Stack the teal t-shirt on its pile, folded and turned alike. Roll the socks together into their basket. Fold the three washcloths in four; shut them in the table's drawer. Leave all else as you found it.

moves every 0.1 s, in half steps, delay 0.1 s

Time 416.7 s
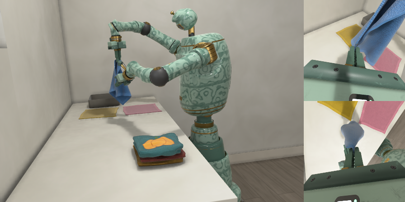C513 R445527672500600500573500569004e489475729 L439564660440550563572499569003e506542562

hold
hold
hold
hold
hold
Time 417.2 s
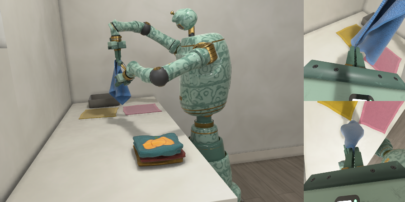C513 R445527672500600500573500569004e489475729 L439564660440550563572499569003e506542562

hold
hold
hold
hold
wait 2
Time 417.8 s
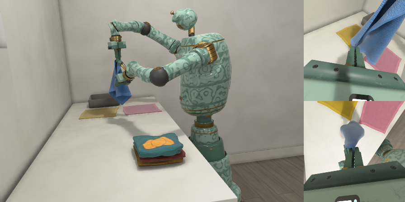C513 R445527672500600500573500569004e489475729 L439564660440550563572499569003e506542562

hold
hold
hold
hold
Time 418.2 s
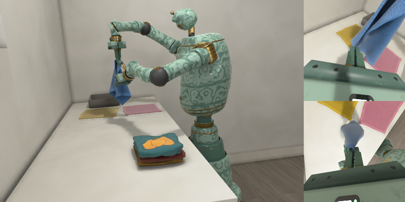C513 R445527672500600500573500569004e489475729 L439564660440550563572499569003e506542562

hold
hold
hold
hold
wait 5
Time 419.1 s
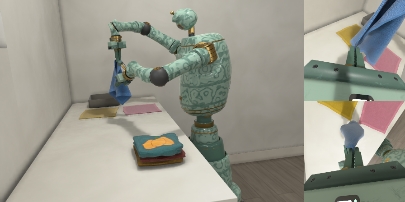C513 R445527672500600500573500569004e489475729 L439564660440550563572499569003e506542562

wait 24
L502500500
hold
hold
hold
hold
R502498500500494500500 L503498496498502500500
R502500500500484500500 L505496491494504497500
R504502501500476500500 L506494485491506493500
R506502501500472500500 L507494479489506490500e498460488
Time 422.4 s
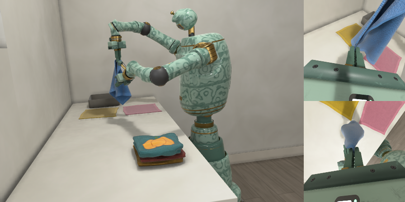C513 R445527672500600500569500573004e489476729 L439564659441552563573500568003e506540561

R506502501500468500500 L510494477489508492500e498458486
R504504501500466500500 L511494479487508492500e500462488
R504506501502466498500 L509494479487508490500
R504502499500468500500 L509492479489508490500
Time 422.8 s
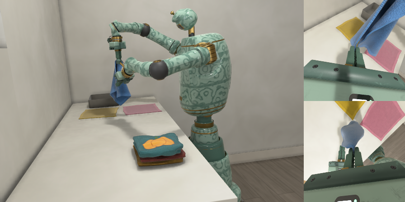C513 R445528672500600500551500586004e488478731 L441563654448560561577501564003e506532558

R506504499500468500500 L512494478489508492500
R506504501500466500500 L511494479487506492500
R506506501500466498500 L509492479487506490500
R504506501500468498500 L511494479487508490500
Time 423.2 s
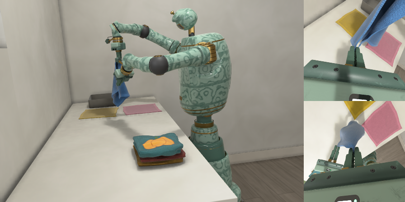C513 R446529672500600500529500596004e486480732 L443561650455568558580501560003e506526557

R504506501500468500500 L511494479489508490500
R506504499500466500500 L511492479489508492500
R506506501500466500500 L511492479487508492500
R506506501500466500500 L511494481487508494500
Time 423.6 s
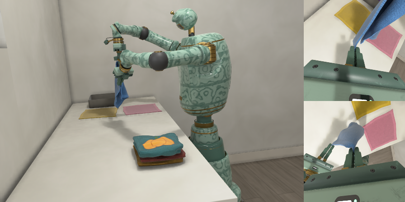C513 R447530672500600500505500600004e485483733 L445560645463576554583500555003e507522556

R506506501500468498500 L513494482489508494500
R506508499500468498500 L513492480489510494500
R506508499500468500500 L513494480487510494500
R506508499500466500500 L513494482487508494500
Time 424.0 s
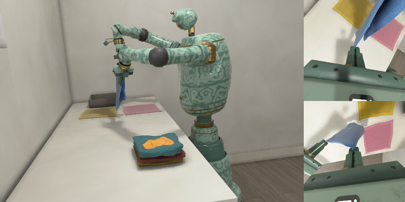C513 R448532672500600500481500598004e484486734 L447559641470582550587501550003e507517555

R506508501500466500500 L515494482489508494500
R506510501500468500500 L515492480489510494500
R506510499500468498500 L513492480489510494500
R504510499500468498500 L513492482489508494500
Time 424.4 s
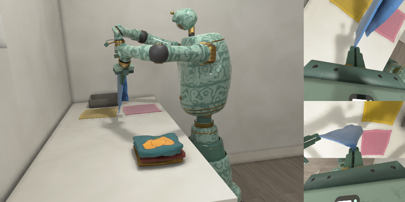C513 R449534672499600500458500591004e482489736 L450557637477587544590502544003e507513555

R506510499500466500500 L515494482487508494500
R506510501500466500500 L515494482487508494500
R506510501500468500500 L515494484487508494500
R506512499500468498500 L513494484489508494500
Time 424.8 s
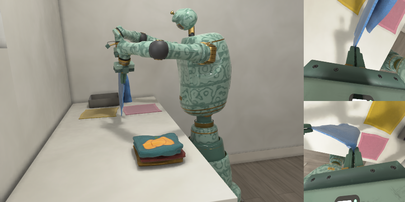C513 R450536672499600500437499578004e481493736 L453556633483591537592502538003e508509556

R506512499500468498500 L513494484489510494500
R506510499500466500500e491528503 L513492484489510494500
R506510499500466500500e493528505 L512494486487508494500
R506512499500468500500 L512494486486506496500
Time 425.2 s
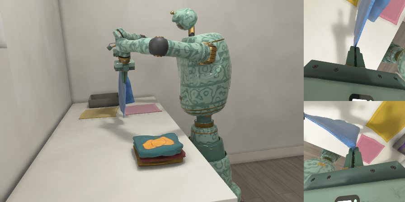C513 R451539672500600500421500561004e480497737 L455555629489595530595501532003e508505557

R508514499500468498500 L510494485486506498500
R508514499500466500500 L512494486486508498500
R506514499500466500500 L512494486486508496500
R506514499500468500500 L510494487486506496500
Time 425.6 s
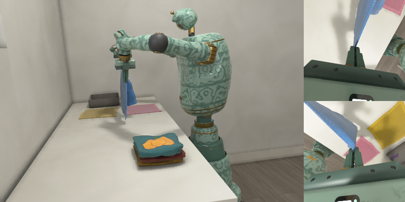C513 R452542672500600500408500540004e479502737 L458554626493597521596501527003e507501558

R508516499500468498500 L510494487486506496500
R506516499500468498500 L510494487488508498500
R506516499500468500500 L512494488488508498500
R509516497500466500500 L512494488486508496500
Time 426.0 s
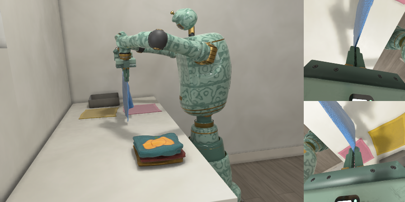C513 R453545672500600500402500517004e478506738 L460553624496599513598501522003e507498560

R508516499500466500500 L510494487486506496500
R506516499500468500500 L510496487486506496500
R506512499500474500500 L507496491490506498500
R504508501502482500500 L507496493492504499500
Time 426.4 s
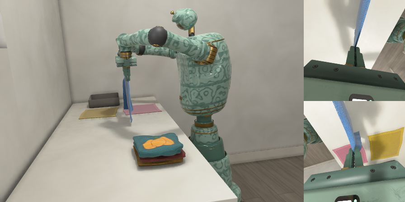C513 R454549671500600500400500493004e477511738 L462552621499600504599500516003e507494562

R502504502
R502500502500498500500
hold
hold
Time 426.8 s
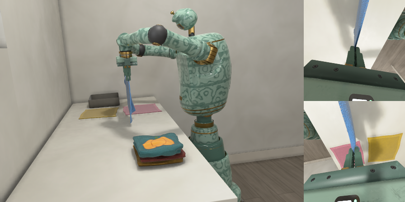C513 R455550671500600500401500485004e477513738 L462552621499600500599501514003e507493563

hold
hold
hold
hold
